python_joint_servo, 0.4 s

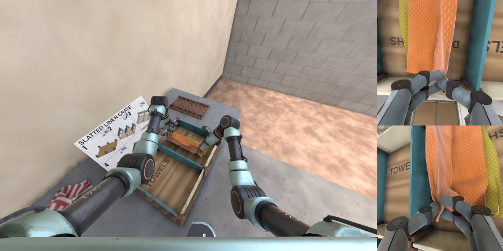R joints 23 -6 82 31 -108 48, 511 -63 101, -11 57 -81, 78 -46 -42, 0, tips 0 -7 143, 12 8 145, -12 7 144. L joints 44 -11 58 -5 -103 -23, 616 128 115, -3 -5 -100, -87 50 0, 0, tips 0 5 142, 12 -5 144, -12 -6 145. Torso joints 752. Base. Head 0 48. Camera 131 0 733, 67 0 -74, 0 -100 0
right.servo_j([0.402, -0.105, 1.429, 0.545, -1.880, 0.833])
right.gripper.move(0.000)
right.move_thumb(0.000, -0.007, 0.143)
right.move_index(0.012, 0.008, 0.145)
right.move_middle(-0.012, 0.007, 0.144)
left.servo_j([0.760, -0.193, 1.009, -0.090, -1.797, -0.405])
left.gripper.move(0.000)
left.move_thumb(0.000, 0.005, 0.142)
left.move_index(0.012, -0.005, 0.144)
left.move_middle(-0.012, -0.006, 0.145)
torso.move(0.752)
base.move(0.000, 0.000, 0.000)
head.move(-0.001, 0.838)

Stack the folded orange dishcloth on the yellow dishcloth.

right.servo_j([0.402, -0.104, 1.388, 0.522, -1.854, 0.802])
right.move_thumb(0.000, 0.015, 0.129)
right.move_index(0.012, -0.011, 0.135)
right.move_middle(-0.012, -0.011, 0.135)
left.servo_j([0.775, -0.195, 0.931, -0.094, -1.720, -0.411])
left.move_thumb(0.000, -0.016, 0.129)
left.move_index(0.012, 0.012, 0.135)
left.move_middle(-0.012, 0.012, 0.135)
